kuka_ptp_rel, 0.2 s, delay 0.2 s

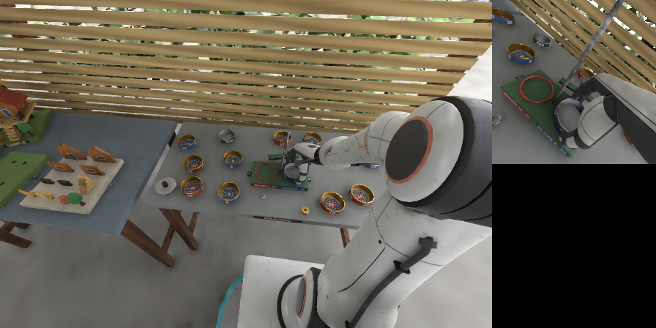R joints 10 8 132 66 23 -94, 554 16 60, -2 10 -99, 97 26 0, 88, tips 22 12 177, 34 121 178, 9 122 178, -15 61 79, -31 60 72. Torso joints 475. Base. Camera 17 166 736, 63 8 -77, 12 -99 0

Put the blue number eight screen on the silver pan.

PTP_REL {A1 -0.01, A2 -1.48, A3 -0.20, A4 -4.36, A5 0.65, A6 4.32}
GRIP(109.2)
SET_thumb({thumb_x 0.0, thumb_y -5.4, thumb_z 0.0})
SET_index({index_x 0.0, index_y 4.7, index_z 0.0})
SET_middle({middle_x 0.0, middle_y 4.9, middle_z 0.0})
SET_ring({ring_x 0.0, ring_y -2.3, ring_z 6.4})
SET_little({little_x 0.8, little_y -2.2, little_z 5.4})
